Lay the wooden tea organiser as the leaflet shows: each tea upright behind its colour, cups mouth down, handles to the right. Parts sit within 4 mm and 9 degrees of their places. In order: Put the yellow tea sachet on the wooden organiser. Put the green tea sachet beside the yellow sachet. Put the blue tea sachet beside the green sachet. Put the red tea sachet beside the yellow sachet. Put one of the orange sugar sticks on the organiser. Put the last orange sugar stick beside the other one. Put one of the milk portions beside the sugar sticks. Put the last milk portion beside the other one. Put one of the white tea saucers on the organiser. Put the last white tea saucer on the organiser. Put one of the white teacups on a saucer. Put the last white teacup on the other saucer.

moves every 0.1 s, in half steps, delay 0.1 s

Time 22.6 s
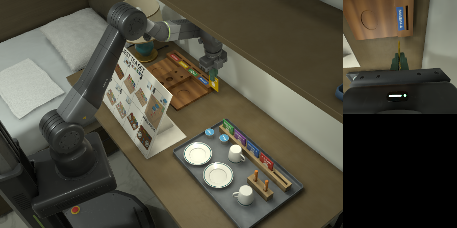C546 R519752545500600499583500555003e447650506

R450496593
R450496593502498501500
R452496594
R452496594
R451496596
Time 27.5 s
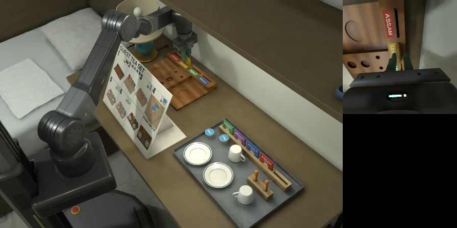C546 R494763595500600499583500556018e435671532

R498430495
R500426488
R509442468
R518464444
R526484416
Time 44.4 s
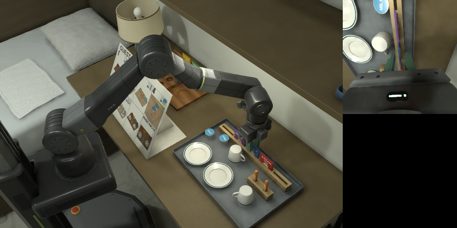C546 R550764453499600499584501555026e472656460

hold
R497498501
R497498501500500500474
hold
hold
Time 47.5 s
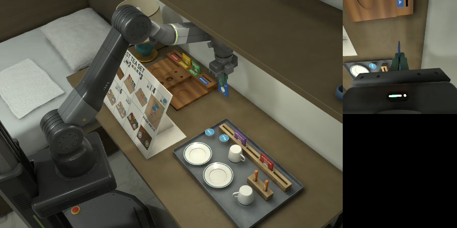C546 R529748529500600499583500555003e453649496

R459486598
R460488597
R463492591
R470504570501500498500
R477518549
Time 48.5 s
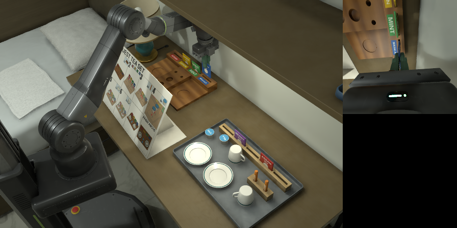C546 R515754564500600500583500556003e446658515

hold
R499500497
hold
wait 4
R498498495
R499498493
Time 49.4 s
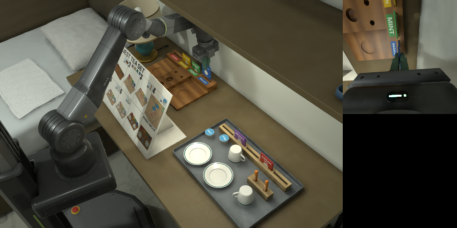C546 R515756564500600500583500556003e446658515

R500498496
hold
hold
hold
R499502497
R499508497
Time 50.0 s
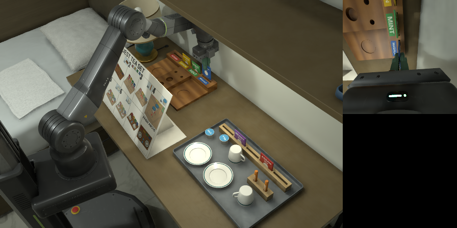C546 R515756563500600500583500556003e446658515

R499510497
R499510497
R499508497
R498508499
R498508499
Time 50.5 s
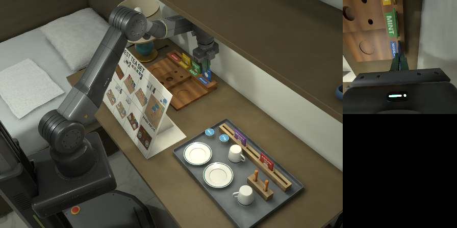C546 R515759563500600500583500556003e447660515

R499510497
R499508497
R499508497
R499508497
R499508497
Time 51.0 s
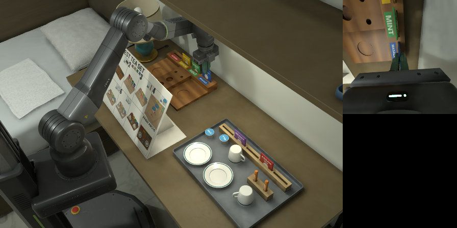C546 R515762563500600500583500556003e447661516

R499508497
R498508499
R498510499
R499508497500500500515
R499506497
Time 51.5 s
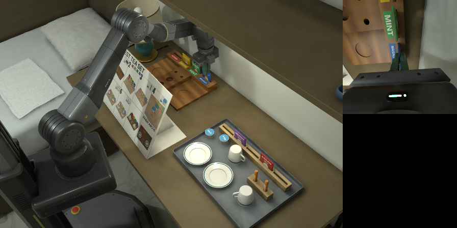C546 R515765563500600500583500556003e448662516

hold
hold
hold
hold
hold
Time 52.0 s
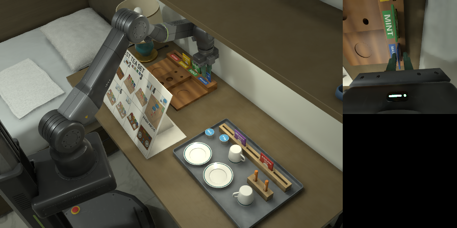C546 R515765563500600500583500556018e448663517

R499474497
R499450497500500500504
R499428497
R499420493
R507422474502500501500
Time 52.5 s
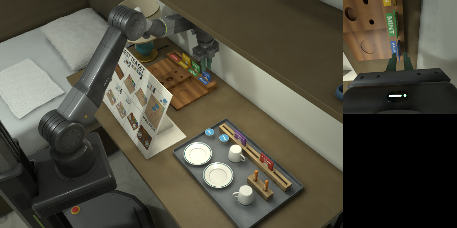C546 R515754563500600500583500556018e446658515

R517436450503500502500
R525464422503500504500
R533488404503500504500
R538500395503500502500
R537502393503500502500
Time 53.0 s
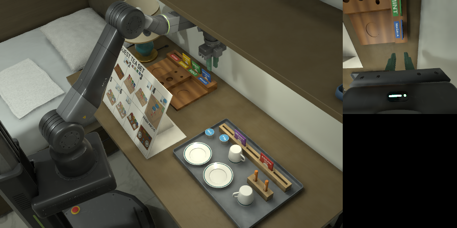C546 R523744543498600503583500556022e449648501

R535502393503500502500
R536502394503500502500
R536502394505500503500
R536502394505502503500
R537502393503502504500
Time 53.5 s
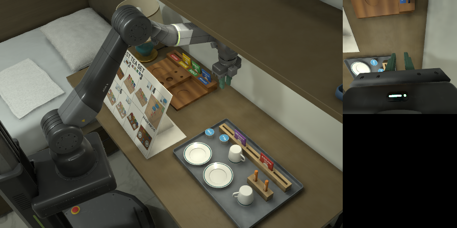C546 R533744514496600507583500556022e455645486

R536502394503500504500
R536502394505500503500
R536502394505500503500
R536502394503500502500
R537504397503500502500
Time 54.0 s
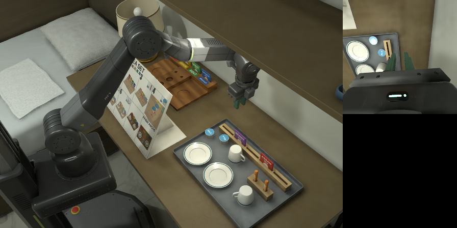C546 R544745485492599511583500555022e464648472

R535502396503500504500
R536502394503500504500
R535502396503502502500
R535502396503502502500
R535502396503500502500
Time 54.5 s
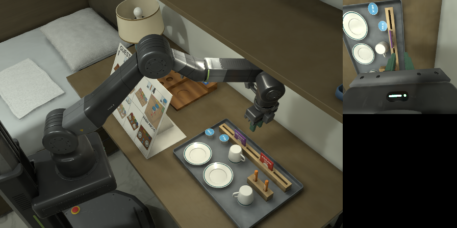C546 R554746457490598515584500555022e473657457

R534504398
R529504411502500501500
R523506430
R515516453
R507526472500500500500
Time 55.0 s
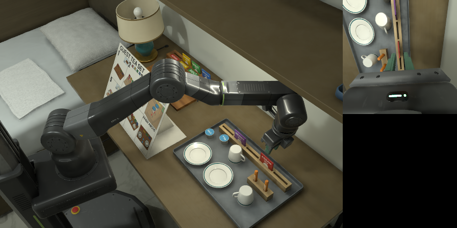C546 R562748436488598517584500555022e480667446

R501528489
R498524499
R496514503
R496506503
hold
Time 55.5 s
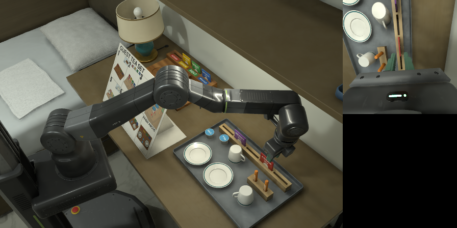C546 R563755434488598517583501555022e482672444

hold
R497498501
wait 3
R496498503
R495498504
hold
hold
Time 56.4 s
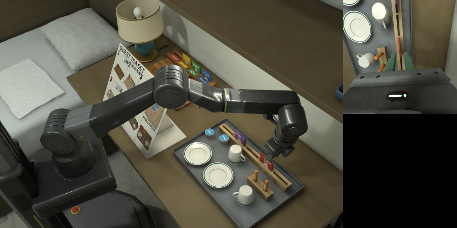C546 R562755434488598517583501555022e482672444

hold
R496510503
R494526506
R493536508
R493536508
R493530508
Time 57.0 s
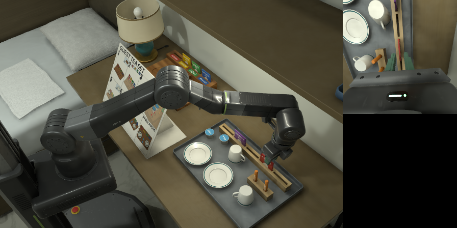C546 R562762435488598517583501555022e482673445

R494522506
R496512503
R497502501
hold
R497496501500500500478
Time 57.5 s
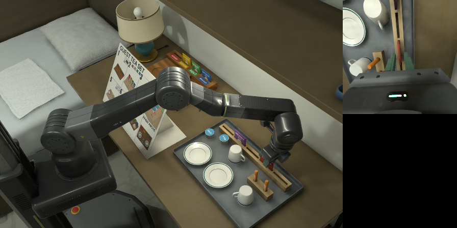C546 R561765436488598517583501555022e483674445

hold
hold
hold
hold
hold
hold
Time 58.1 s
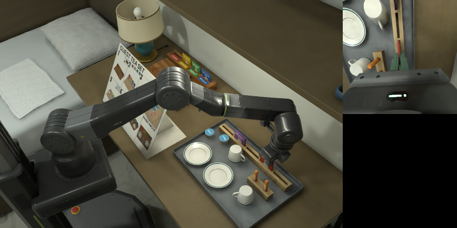C546 R561765436488598517583501555004e483674445

hold
R497478501
R497454501
R495430504
R494416510
R483412530
R472420551
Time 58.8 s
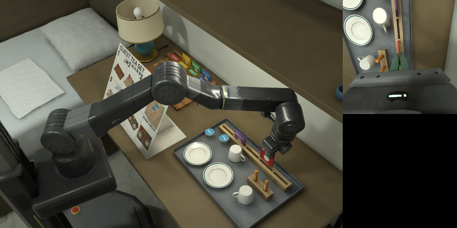C546 R560749437488598517584500555003e478665447

R461444574
R454470586
R451492596
R451502596
R450506598
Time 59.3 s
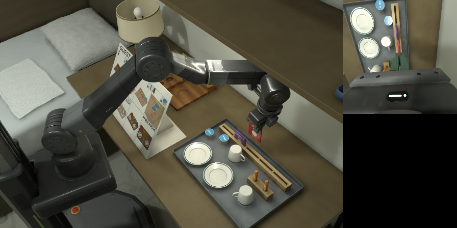C546 R549740459488598517583501555003e468650458

R448506597
R448506597
R451506596
R451506596
R451506596
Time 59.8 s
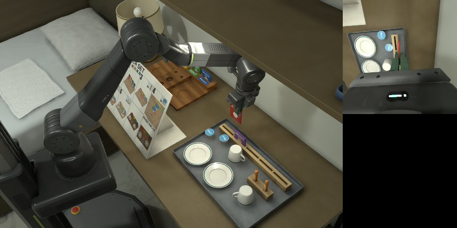C546 R537742483488598517583501555003e461644468

R449506595
R449506595
R451504596
R451506596
R450506593
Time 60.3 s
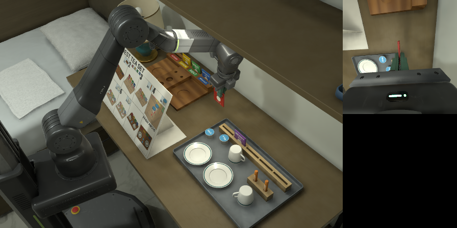C546 R523744512488598517584501555003e451640483

R450506593
R451506596
R451508596
R450506593501498498500
R450506593
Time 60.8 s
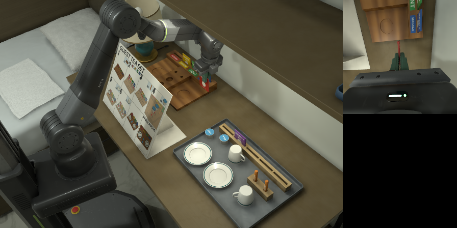C546 R510747538488598516583501555003e444640495

R450506593
R452506594502500501500
R452506594
R450506593
R450506593
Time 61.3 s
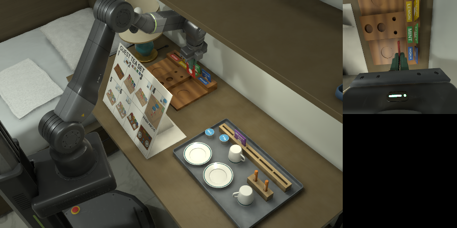C546 R498748561488598517583500556003e439643506

R452506594
R452506594
R455504596
R466504598
R480504597
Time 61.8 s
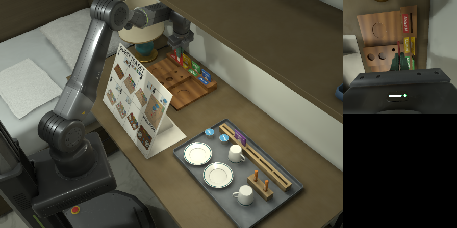C546 R484751590488598517583501556003e431654522

R494502584
R504500566
R506502542
R505506524
R503510511
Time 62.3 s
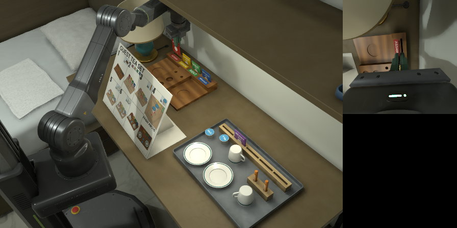C546 R483752608488598517583501556003e432666531

R500514504
R499512502
R499506497
hold
R499498497
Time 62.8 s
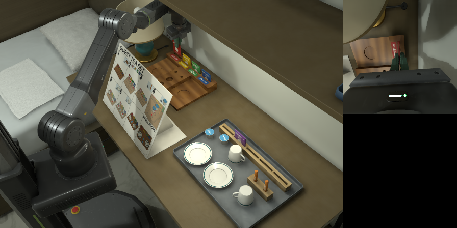C546 R484755610488598517583500556003e433669533

hold
hold
hold
hold
R498498495
R499498493
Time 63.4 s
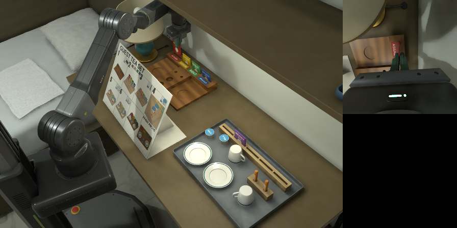C546 R484755610488598517583500556003e433669533

hold
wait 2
R499500497
R499504497501498498500
R500506496
R499506497
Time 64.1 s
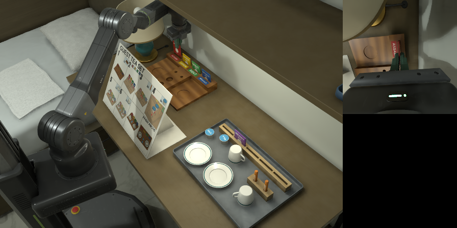C546 R484756610488598517583500556003e433669532

R499508497
R499510497
R499508497
R499508497
R499510497
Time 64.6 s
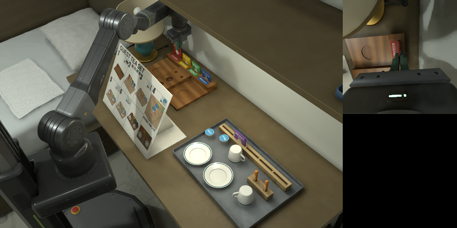C546 R484759610489598517583500556003e433670533

R499510497
R498508499
R498508499
R499508497
R499508497
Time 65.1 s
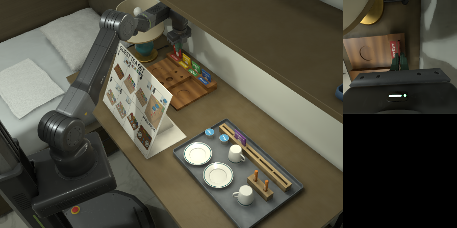C546 R484762610489598517583500556003e433671533

R499508497
R497508496
R497506496500500500513
hold
hold
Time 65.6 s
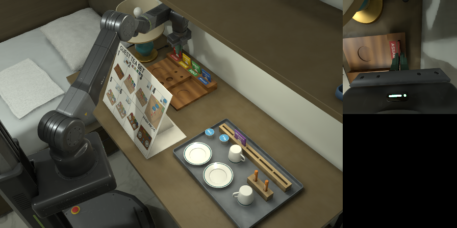C546 R484765609489598517583500556003e434673534

hold
hold
hold
hold
hold
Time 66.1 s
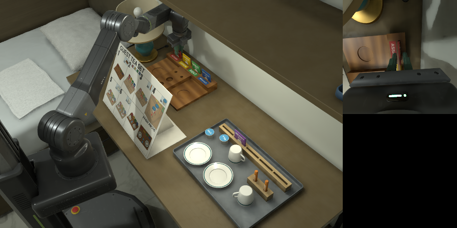C546 R484765609489598517583500556016e434673534

R503476495
R505452491500500500514
R506430485
R507426479
R516438459
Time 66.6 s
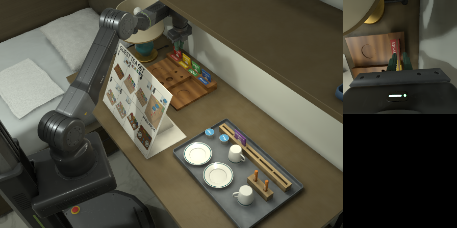C546 R485754608489598517583500556016e433666530

R522460437498498499500
R528480413
R534492398498498499500
R537498390499496497500
R536500392497496496500
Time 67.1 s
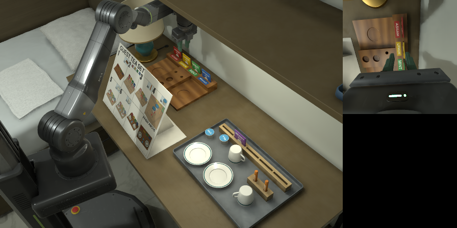C546 R493747587489598516582499558030e436652517

R536498392
R537498390497498498500
R537498390497496498500
R536498392497496498500
R537500390497496498500
